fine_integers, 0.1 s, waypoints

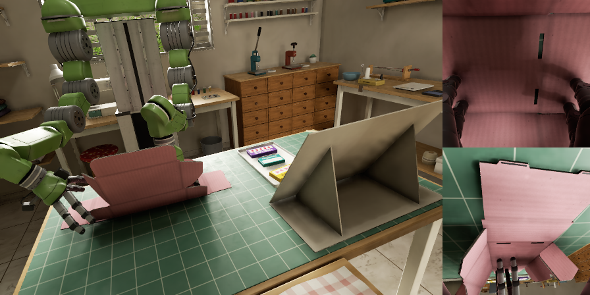R 524 -167 34, -17 56 -81, -98 -20 6, 126, tips 19 -101 127, 18 101 129, -18 101 129, -18 -102 129. L 519 75 16, 12 1 -99, 1 100 1, 126, tips 18 75 146, 18 -78 145, -18 -74 147, -18 74 147. Base. Camera 1206 88 453, -89 19 -41, 25 96 -9
52405,-16722,3435,-20785,17275,7311,12610,1856,-10094,12706,1842,10104,12941,-1842,10119,12931,-1842,-10221,12859,51893,7491,1579,125,30246,105,12610,1835,7537,14617,1842,-7751,14541,-1842,-7364,14702,-1842,7405,14699,0,0,0

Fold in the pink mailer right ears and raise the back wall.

51037,-16807,4198,-20156,18628,8646,12610,1855,-10157,12721,1842,10189,12930,-1842,10168,12912,-1842,-10195,12857,51239,7707,-564,32,30266,327,12180,1988,7142,14778,1842,-6751,14941,-1842,-7365,14617,-1842,7356,14704,-4,14,7
